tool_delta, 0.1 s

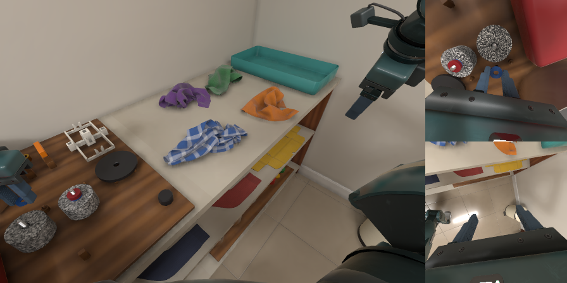R 312 206 372, 15 90 41, 65 -40 65, 84. L -415 381 247, 0 100 2, -99 0 -14, 26. Base. Camera 1330, 0 66 75, 100 0 0

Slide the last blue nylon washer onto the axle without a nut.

R500500500 L526491484501501486474
